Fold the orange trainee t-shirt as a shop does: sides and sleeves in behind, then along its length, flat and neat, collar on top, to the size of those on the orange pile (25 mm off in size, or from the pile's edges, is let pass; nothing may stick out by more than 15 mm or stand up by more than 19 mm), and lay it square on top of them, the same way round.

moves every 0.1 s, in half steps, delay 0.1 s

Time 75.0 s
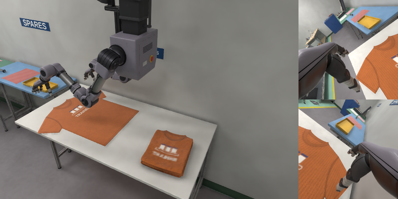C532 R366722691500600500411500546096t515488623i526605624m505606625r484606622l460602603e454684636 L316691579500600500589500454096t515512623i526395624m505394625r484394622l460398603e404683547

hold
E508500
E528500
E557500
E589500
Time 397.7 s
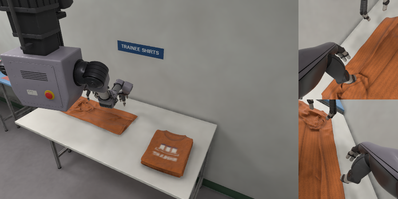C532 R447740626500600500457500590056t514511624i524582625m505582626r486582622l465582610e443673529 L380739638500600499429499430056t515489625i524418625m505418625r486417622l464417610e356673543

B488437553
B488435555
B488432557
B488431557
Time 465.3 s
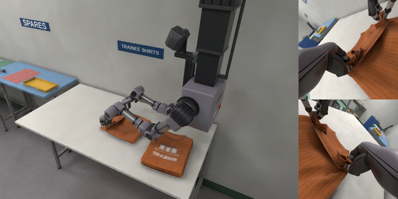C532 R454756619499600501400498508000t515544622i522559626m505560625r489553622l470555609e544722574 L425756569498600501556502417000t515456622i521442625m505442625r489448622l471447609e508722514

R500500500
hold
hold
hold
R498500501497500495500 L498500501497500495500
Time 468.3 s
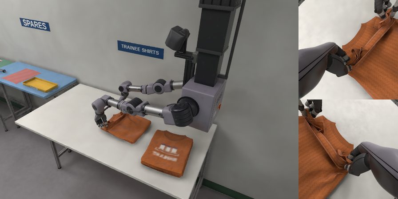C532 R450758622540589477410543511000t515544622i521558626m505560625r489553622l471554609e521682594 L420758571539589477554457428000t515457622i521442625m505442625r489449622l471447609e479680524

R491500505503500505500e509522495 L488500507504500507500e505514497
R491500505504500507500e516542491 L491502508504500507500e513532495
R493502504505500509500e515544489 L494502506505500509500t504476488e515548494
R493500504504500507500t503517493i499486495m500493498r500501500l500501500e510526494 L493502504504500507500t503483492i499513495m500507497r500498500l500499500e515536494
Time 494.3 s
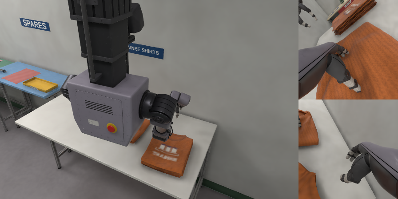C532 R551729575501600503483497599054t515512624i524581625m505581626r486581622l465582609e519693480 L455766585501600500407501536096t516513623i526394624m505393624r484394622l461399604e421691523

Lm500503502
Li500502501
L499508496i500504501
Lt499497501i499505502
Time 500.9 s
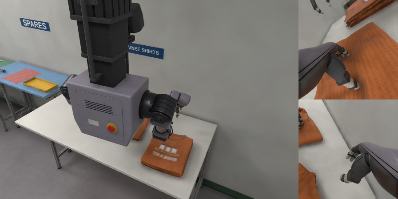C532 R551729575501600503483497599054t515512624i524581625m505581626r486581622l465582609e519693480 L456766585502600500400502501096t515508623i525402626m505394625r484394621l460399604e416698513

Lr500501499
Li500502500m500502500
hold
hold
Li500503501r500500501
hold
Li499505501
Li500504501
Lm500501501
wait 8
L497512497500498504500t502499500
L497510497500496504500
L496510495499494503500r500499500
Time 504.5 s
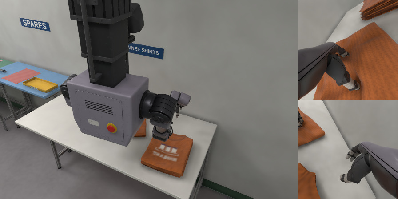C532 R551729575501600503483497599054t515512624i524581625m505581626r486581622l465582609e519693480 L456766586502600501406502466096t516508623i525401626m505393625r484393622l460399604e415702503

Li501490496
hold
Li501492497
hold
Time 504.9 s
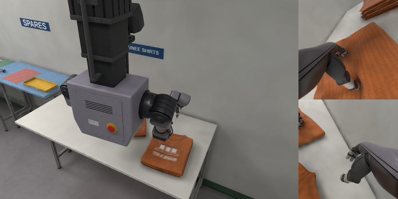C532 R551729575501600503483497599054t515512624i524581625m505581626r486581622l465582609e519693480 L456766586502600501406502466096t516509623i526395625m505393625r484393622l460399604e415702503

Lm500503501r500501500
hold
Li500501500
hold
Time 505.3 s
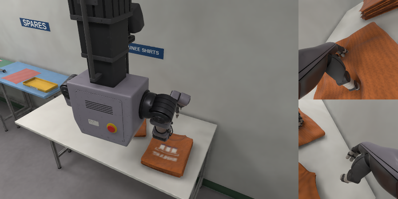C532 R551729575501600503483497599054t515512624i524581625m505581626r486581622l465582609e519693480 L456766586501600501406502466096t516509623i526390623m505393625r484394622l460399604e415702503

Li500502501
hold
Lt500499501i500499500
Li500501500
Li500502501m500503502
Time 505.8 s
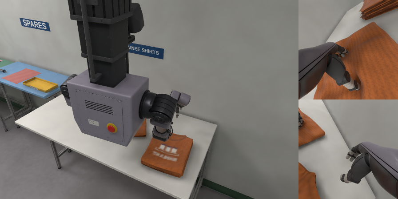C532 R551729575501600503483497599054t515512624i524581625m505581626r486581622l465582609e519693480 L456766586501600501406502466096t515509623i526392623m505393625r484394622l460399604e415702503

Lt501499500i500502501
Li500503501
Lm500503501
L496510495
hold
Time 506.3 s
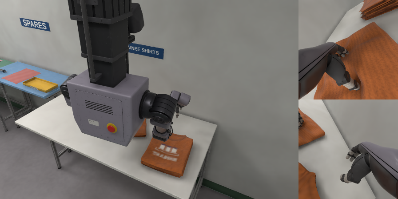C532 R551729575501600503483497599054t515512624i524581625m505581626r486581622l465582609e519693480 L456766586502600501406502466096t515509623i526395624m505394626r484394622l460399604e415702502

Li500502500
Lm500503500
hold
Li500503501
Li500504502
Li499506502r500499500
Li499507502
Li499507502
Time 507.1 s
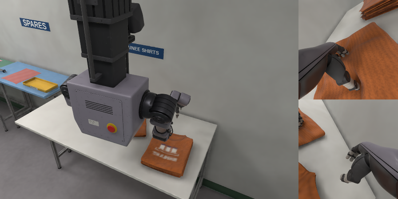C532 R551729575501600503483497599054t515512624i524581625m505581626r486581622l465582609e519693480 L456766586502600501406502466096t515509623i526398625m505394625r484393622l460399604e415702503

hold
Li499506502r500501500
Li499506501m500502501
hold
Li500504501
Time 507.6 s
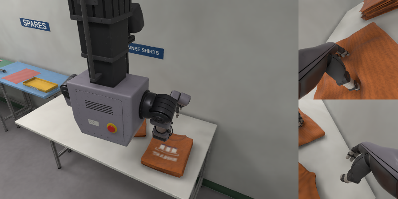C532 R551729575501600503483497599054t515512624i524581625m505581626r486581622l465582609e519693480 L456766586502600501406502466096t515509623i525401626m505395625r484394622l460399604e415702503

Lm500501501
hold
L496510495497496503500
L496510495497494503500i500503500
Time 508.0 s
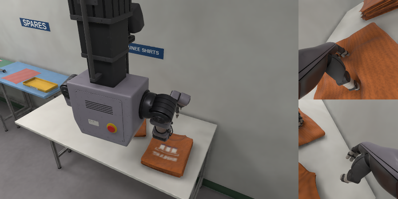C532 R551729575501600503483497599054t515512624i524581625m505581626r486581622l465582609e519693480 L456766586502600500406502465096t515509623i525401626m505394626r484394622l460399604e415702502

L496512495500492504500i500502500m500501500
L496512495500490504500i500501500
L495510493497486503500
L496510495497482503500i500502500
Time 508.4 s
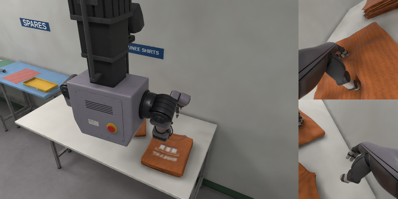C532 R551729575501600503483497599054t515512624i524581625m505581626r486581622l465582609e519693480 L456766586501600501409502459096t515509623i525400626m505394625r484394622l460399604e415703500

L496512495497480503500
L498512494499480503500i500503501m500501501
L496510495499480503500t502499501i500504502
L496510495497480503500i500505502m500500501
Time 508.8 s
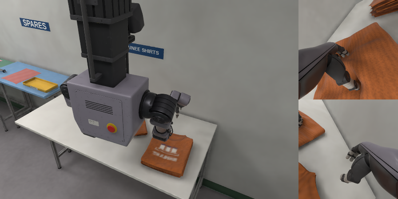C532 R551729575501600503483497599054t515512624i524581625m505581626r486581622l465582609e519693480 L456766586501600501415502447096t515509623i525400626m505394625r484394622l460399604e416704497

L496512495497478503500t502499500
L498512494497478503500i500503500
L497512493497478503500i500501500
L495512493497478503500i500498499
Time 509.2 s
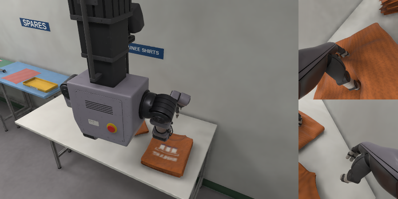C532 R551729575501600503483497599054t515512624i524581625m505581626r486581622l465582609e519693480 L456766586501600501424502435095t516508623i525403627m505394626r484394622l460399604e418705494

L495512493497478503500t502499501i500496499
L496512495497478503500i501494498
L496512495497478503500i501493498m500500499
L496510495497478503500t501500500i501493498
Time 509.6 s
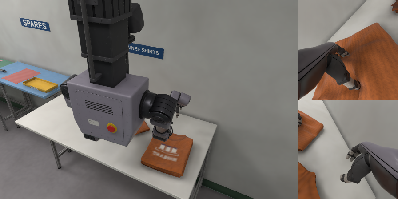C532 R551729575501600503483497599054t515512624i524581625m505581626r486581622l465582609e519693480 L456766586501600501435502424096t516508624i525400626m505393625r484394622l460399604e420705491

L498510494497478503500i501493498m500501500
L498510494496478501500i501495498
L498510494498478501500
L498512494499480503500
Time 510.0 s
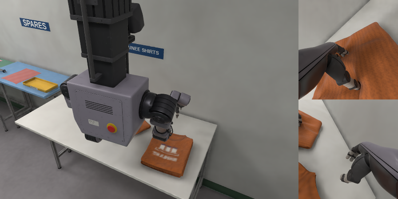C532 R551729575501600503483497599054t515512624i524581625m505581626r486581622l465582609e519693480 L455766586501600501447501415096t516509623i526395625m505392625r484394621l460399604e423705488

L498512494497480503500i500496498m500503501r500500501
L498510494496480501500
L498512494498480501500m500504501
L497512493498482501500r500501500
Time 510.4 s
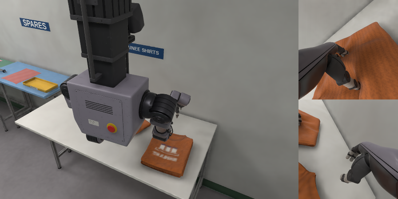C532 R551729575501600503483497599054t515512624i524581625m505581626r486581622l465582609e519693480 L456766586501600501459501409096t516509623i526396625m505392625r484393622l460399604e425705486

L497512493496482501500m500504502
L497512493496484501500i501495498m500504502
L497512493496488501500m500505502r500501500
L497512493496490501500
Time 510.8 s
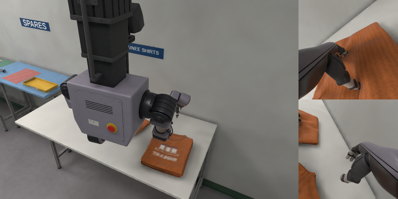C532 R551729575501600503483497599054t515512624i524581625m505581626r486581622l465582609e519693480 L456766586501600501468502405096t516508623i526395624m505392625r484393622l460399604e427705485

L497512493496492501500m500505501
L497514493496494501500i500496498
L497512493496498501500
L497512493496502501500
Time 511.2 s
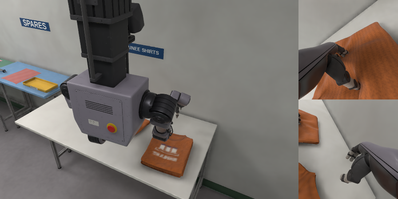C532 R551729575501600503483497599054t515512624i524581625m505581626r486581622l465582609e519693480 L456766586500600502471502404096t516508623i526394624m505393625r484394622l460399604e428705485

L497514493496506500500
L497512493496510500500
L499512492496512501500
L499514492496514501500t499499500
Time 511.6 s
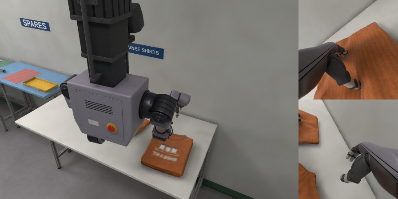C532 R551729575501600503483497599054t515512624i524581625m505581626r486581622l465582609e519693480 L455766586500600502465502406096t517509623i526394624m505394625r484394622l460399604e426705486

L499512492496514500500
L499512492496512500500t498499500
L499512492496508501500
L499512492496506501500t497500500r500499499
